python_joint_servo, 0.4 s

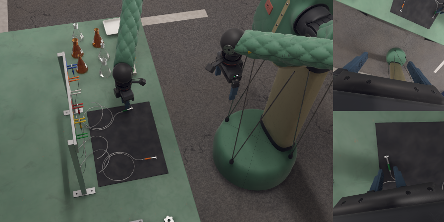R joints 99 16 -128 85 -76 56 -124, 834 -5 54, -1 0 -100, -10 100 0, 28. L joints -14 127 25 130 122 -73 48, 547 336 462, 0 0 -100, 0 -100 0, 110. Torso joints 784. Camera 1118 1197 1631, -23 -56 -80, -94 34 3
right.servo_j([1.729, 0.274, -2.236, 1.480, -1.320, 0.970, -2.164])
right.gripper.move(0.028)
left.servo_j([-0.244, 2.208, 0.439, 2.263, 2.132, -1.281, 0.831])
left.gripper.move(0.110)
torso.move(0.784)

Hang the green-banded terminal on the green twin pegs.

right.servo_j([1.698, 0.284, -2.209, 1.474, -1.356, 0.984, -2.155])
left.servo_j([-0.245, 2.209, 0.440, 2.261, 2.133, -1.281, 0.830])
